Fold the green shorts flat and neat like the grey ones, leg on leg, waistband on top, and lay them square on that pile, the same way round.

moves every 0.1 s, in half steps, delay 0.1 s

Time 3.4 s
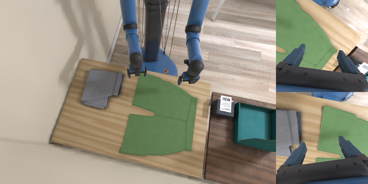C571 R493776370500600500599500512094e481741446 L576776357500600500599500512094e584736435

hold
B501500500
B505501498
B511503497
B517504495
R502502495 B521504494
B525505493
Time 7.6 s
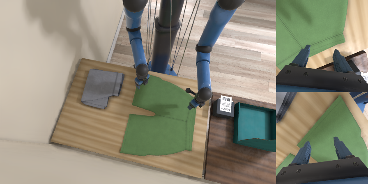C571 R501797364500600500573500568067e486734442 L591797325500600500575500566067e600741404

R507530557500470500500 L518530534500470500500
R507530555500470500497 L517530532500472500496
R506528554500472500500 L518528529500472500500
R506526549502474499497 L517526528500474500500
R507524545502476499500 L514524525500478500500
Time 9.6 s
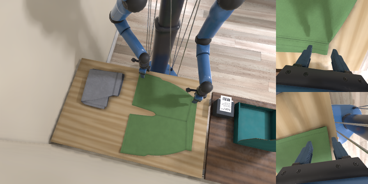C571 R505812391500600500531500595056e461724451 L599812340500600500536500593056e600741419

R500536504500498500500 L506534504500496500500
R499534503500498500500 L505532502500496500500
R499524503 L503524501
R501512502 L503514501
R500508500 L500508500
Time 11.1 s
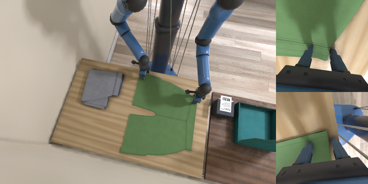C571 R505821392500600499530501596050e461725449 L601820341500600500533500594050e600741418

R500502500503500501495 L501504502502500499495
R499502498 L500504500
R499502498502500499493 L499504498500500500489
R499502496 L499504496
R499502496500500500494 L499504496502500499493
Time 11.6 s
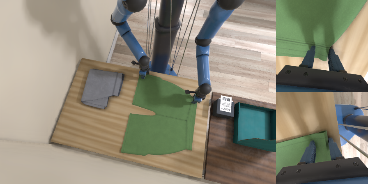C571 R504821391500600500530500596038e463726449 L600821340500600499533501594039e600741418

R498504494 L498504494
R496504495502500499495 L499504496502500499495
R498502494 L499504496
R499502496501500502494 L499504496502500499494
R498504494 L498506494
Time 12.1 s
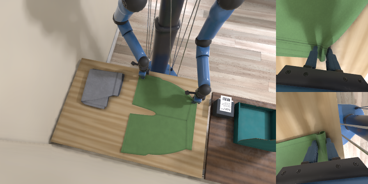C571 R504821390500600500530500596022e466726451 L600820339500600499533501595023e600741417

R496502495502500499494 L498504494502500499494
R496502495 L498504494
R498504494501500502494 L498506494500500500494
R498504494 L498506494
R498502494500500500493 L498504494500500500495
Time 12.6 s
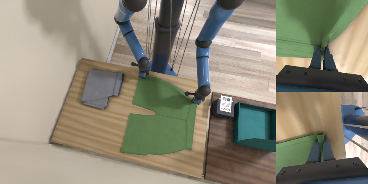C571 R503821388500600500529500596013e468727451 L599820337500600500533500595012e600741415

R497504493 L499506492
R497504493502500499494 L499506492502500499495
R499502492500500500495 L498506494502500499495
R499504492500500500495 L498506494500500500495
hold
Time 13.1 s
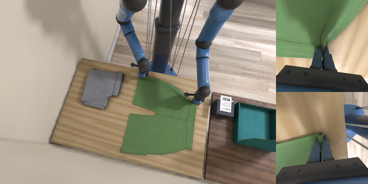C571 R503821387500600500529500596010e471727451 L599820336500600500533500595009e600741413

hold
hold
hold
L501506497
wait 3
R499492496 L500500496
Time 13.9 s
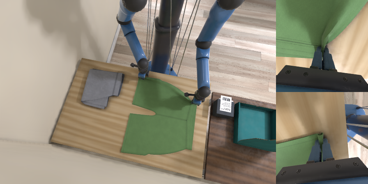C571 R503821386500600500529500596010e472728451 L599820336500600500533500595009e600741413

R500480494 L500494494
R500472489499500503500 L499488492500498500500
R498464484 L498480490498498501500
R496454478496498501500 L497474488
R493450472494498500500 L499472486498498501500
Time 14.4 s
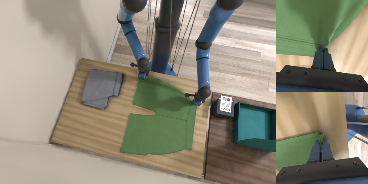C571 R503813383499600499529501596010e472727452 L598817334500600499532501595006e600741412

R492450469494498500500 L497472482496498501500
R492452469494500502500 L498474484496498501500
R494456468493500503500 L497474482496498500500
R493458466493498503500 L497476482
R493460466493498503500 L495478483496498501500
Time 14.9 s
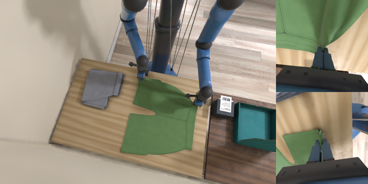C571 R501800375498600492528508596010e477727454 L597809329499600496530504595006e600741411

R493460466490500502500 L495478481496498501500
R493462466490500502500 L496478480496498501500
R493462466493498503500 L497478482496498501500
R492464464493498503500 L497480482496498500500
R492464464493500503500 L496480480496498500500
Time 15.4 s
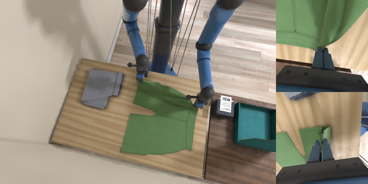C571 R499789365496599484526516595010e481729452 L596803324498600493528508596006e600741408

R492464464493500503500 L496480480494498502500
R492466464490498502500 L496480480
R491466465490498502500 L496480480496498501500
R492466462493500503500 L496480478496498500500
R493466460494500502500 L496482478496498500500
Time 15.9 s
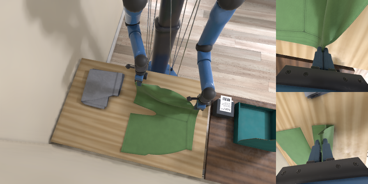C571 R496780355495597476525524594010e485732448 L595798318497599488526512596006e600741405

R492468458494498502500 L496482478496498501500
R490468459493498503500 L495480476
R490468459493500503500 L495480476496498501500
R491468456494500500500 L495482476
R491468454496498500500 L495482476
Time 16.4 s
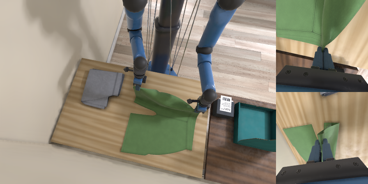C571 R494771344493595471523530592010e489736439 L594793312496599485525515596006e600741401

R490468452496498501500 L494482474498498501500
R489470451496500501500 L495482472
R488472449496500501500 L495484472498498501500
R488472447 L493484471
R489474444 L492486469
